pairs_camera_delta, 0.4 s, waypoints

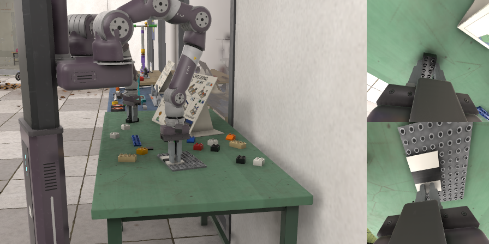R -30 131 1514, 0 98 21, 94 -7 34, 12. L -266 -19 2213, 1 98 22, 69 15 -70, 31. Base. Camera 480, 0 -98 -22

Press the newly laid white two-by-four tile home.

R: position x=+35 y=-27 z=-36 rotation rx=+0.0 ry=+0.0 rz=+0.2 | L: position x=+27 y=-16 z=-65 rotation rx=+0.3 ry=+1.9 rz=+0.4 grip=-30 | base forward=+0 left=+0 turn_left=+0.0
